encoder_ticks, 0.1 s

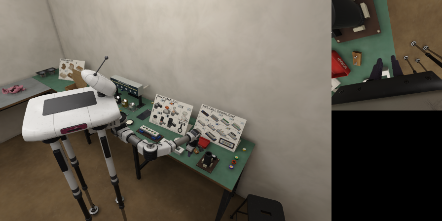R joints 76 95 -95 89 -80 86 -106, 711 -271 100, -4 9 -99, -87 -49 -1, 25. Torso joints 675. Base. Camera 99 -1138 1247, 34 75 -57, 91 -42 0
2910,3124,967,3064,1143,3029,839,25,675,0,0,2048

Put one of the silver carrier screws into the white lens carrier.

2831,3129,959,3019,1125,3023,879,25,675,0,0,2048
